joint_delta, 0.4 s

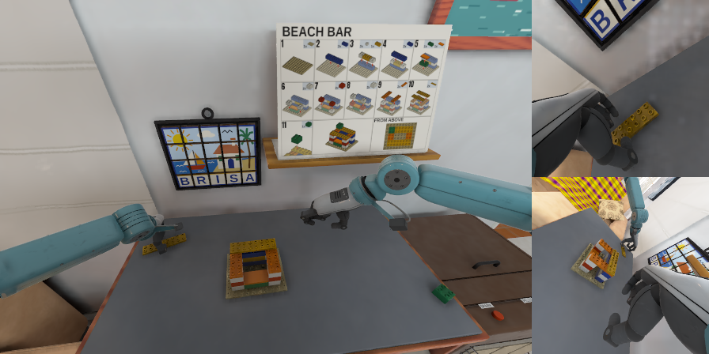R joints 76 75 -70 117 93 -51 -30, 468 -267 149, 17 -3 -98, 42 91 4, 26, tips 16 18 106, 17 75 107, 6 43 75. L joints 84 29 -95 77 43 -60 74, 643 179 26, 0 0 -100, -99 -17 0, 28, tips 16 -17 106, 16 -76 107, 6 -44 74. Torso joints 274. Base. Head -16 34. Camera 167 -25 547, 80 -23 -56, -28 -96 0

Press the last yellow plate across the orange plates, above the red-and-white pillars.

R475604506566344540866499t500500500i500500500m500500500 L498498500496499502499499t500500499i500500500m500500500 B500500500 E500500
